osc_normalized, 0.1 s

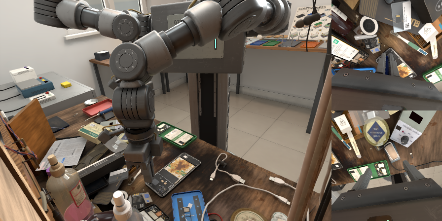R 371 -140 92, 0 0 -100, -41 -91 0, 88. L 600 -8 45, 1 0 -100, -98 -18 -1, 8. Base. Camera 912 215 425, -80 -39 -47, -38 92 -11

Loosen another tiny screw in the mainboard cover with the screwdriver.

[0.000, 0.000, 0.000, 0.000, 0.000, 0.000, -0.60, 0.003, -0.001, 0.003, -0.001, -0.001, -0.341, 1.00, 0.000, 0.000, 0.000]
